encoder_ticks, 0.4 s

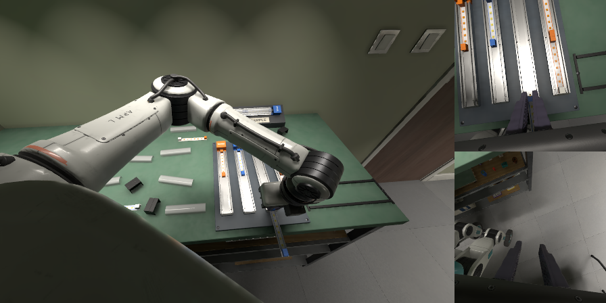R joints 111 102 -95 135 -82 104 30, 259 -400 153, 0 0 -100, 8 -100 0, 38. L joints 86 13 -99 108 72 -92 132, 399 30 38, 21 15 -97, 57 -82 0, 11. Torso joints 389. Base. Head 30 46. Camera 139 40 499, 60 35 -72, 50 -87 0
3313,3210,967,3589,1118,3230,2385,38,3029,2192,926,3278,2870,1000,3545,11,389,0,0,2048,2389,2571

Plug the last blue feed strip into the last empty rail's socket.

3313,3210,967,3588,1118,3231,2386,38,3030,2221,926,3255,2866,1014,3497,0,389,0,0,2048,2389,2571
